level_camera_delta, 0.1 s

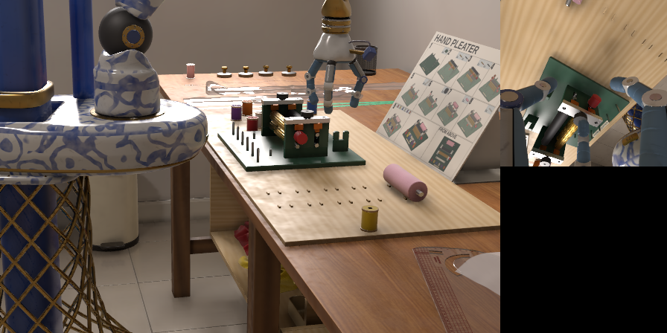R 182 378 1738, 0 100 1, -96 0 -27, 81, tips 0 -48 147, 42 24 147, -42 24 146. Base. Camera 1338, 1 29 96, 100 -2 0

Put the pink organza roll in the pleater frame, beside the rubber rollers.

R534508459500501500501i500500500m500500500
